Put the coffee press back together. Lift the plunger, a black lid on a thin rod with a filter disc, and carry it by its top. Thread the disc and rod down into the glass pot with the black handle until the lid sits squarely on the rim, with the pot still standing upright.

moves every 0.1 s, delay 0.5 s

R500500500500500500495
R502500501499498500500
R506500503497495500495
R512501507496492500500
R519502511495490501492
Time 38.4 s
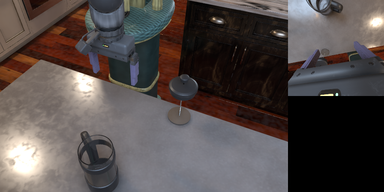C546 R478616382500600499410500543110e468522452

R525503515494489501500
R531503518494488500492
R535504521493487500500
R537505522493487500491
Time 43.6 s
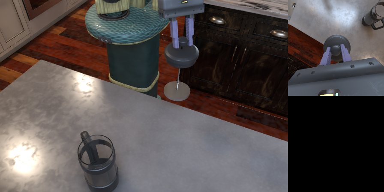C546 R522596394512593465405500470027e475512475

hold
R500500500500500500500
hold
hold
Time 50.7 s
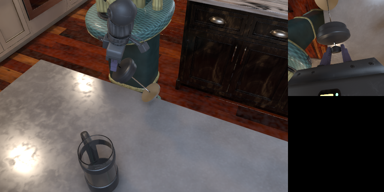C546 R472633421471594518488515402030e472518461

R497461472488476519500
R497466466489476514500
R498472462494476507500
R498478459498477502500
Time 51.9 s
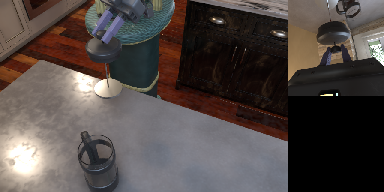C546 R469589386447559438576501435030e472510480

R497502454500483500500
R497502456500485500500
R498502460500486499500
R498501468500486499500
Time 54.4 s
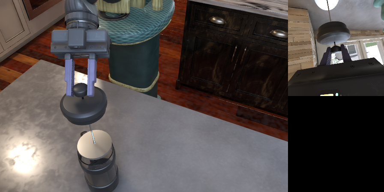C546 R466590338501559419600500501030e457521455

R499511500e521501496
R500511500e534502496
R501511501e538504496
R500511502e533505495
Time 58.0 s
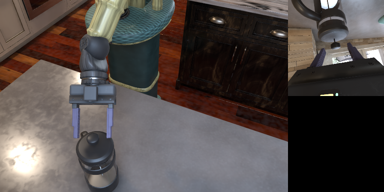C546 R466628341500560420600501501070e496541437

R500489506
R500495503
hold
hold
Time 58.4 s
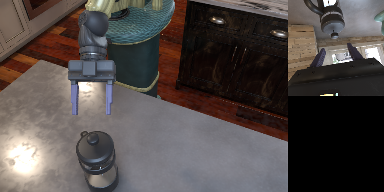C546 R466615351500560420600501501070e492528450

hold
hold
hold
R501499500
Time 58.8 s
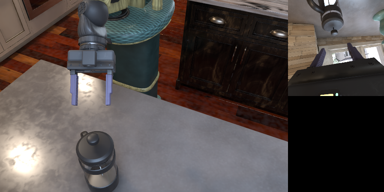C546 R466612352500560420600501501070e491526453

hold
hold
hold
hold
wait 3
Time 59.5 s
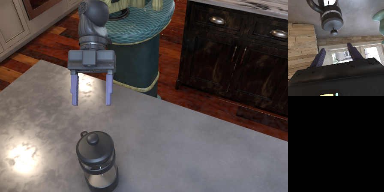C546 R466612352500560420600501501070e491526453

hold
hold
hold
hold
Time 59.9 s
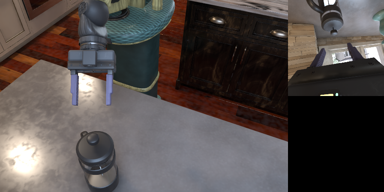C546 R466612352500560420600501501070e491526453

hold
hold
hold
hold
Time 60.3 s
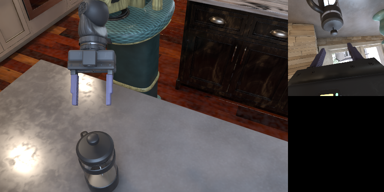C546 R466612352500560420600501501070e491526453

done
